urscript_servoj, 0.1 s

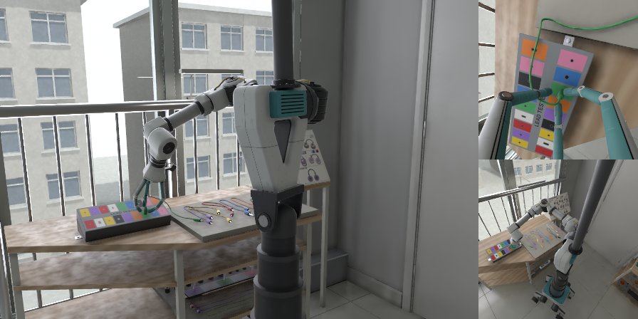R joints 100 17 -116 94 -113 62 117, 604 21 82, 45 0 -89, -77 50 -39, 25, tips 0 -20 200, 16 9 200, -16 9 199. Torso joints 346. Base. Camera -628 870 533, 65 -74 -18, -75 -66 -1
servoj([1.7476, 0.2934, -2.0172, 1.6378, -1.9777, 1.0843, 2.0420])
rq_move(219)
set_thumb([0.000, -0.020, 0.200])
set_index([0.016, 0.009, 0.200])
set_middle([-0.016, 0.009, 0.199])
set_torso([0.346])
set_base([0.000, 0.000, 0.0000])

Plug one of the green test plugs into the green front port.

servoj([1.7650, 0.2795, -2.0174, 1.6165, -1.9220, 1.1024, 2.0069])
set_index([0.015, 0.009, 0.200])
set_middle([-0.015, 0.009, 0.199])
set_torso([0.345])
